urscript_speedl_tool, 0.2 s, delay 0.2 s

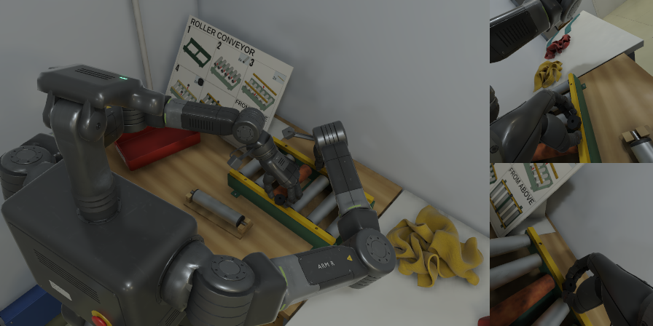R 221 945 888, 0 100 0, 26 0 97, 20, tips 16 30 124, 23 65 125, 6 65 125, -10 41 57, -22 41 52. L 102 944 759, 0 100 0, -87 0 49, 31, tips 15 -23 124, 24 -70 126, 6 -69 125, -10 -40 65, -21 -39 58. Base. Camera 1026, 1 73 68, 100 -1 0

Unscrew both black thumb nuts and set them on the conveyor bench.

speedl(in_tool([-0.001, 0.002, 0.002, -0.01, -0.01, -1.63]), a=5) # right
rq_move(241) # right
set_thumb([0.000, 0.000, 0.000]) # right
set_index([0.000, 0.000, 0.000]) # right
set_middle([0.000, 0.000, 0.000]) # right
set_ring([0.000, 0.000, 0.000]) # right
set_little([0.000, 0.000, 0.000]) # right
speedl(in_tool([-0.005, -0.003, 0.001, -0.01, -0.02, 1.67]), a=5) # left
rq_move(179) # left
set_thumb([0.004, -0.015, 0.000]) # left
set_index([0.000, 0.022, -0.005]) # left
set_middle([0.000, 0.012, 0.000]) # left
set_ring([0.000, 0.000, 0.000]) # left
set_little([0.000, 0.000, 0.000]) # left
set_base([0.000, 0.000, 0.00])
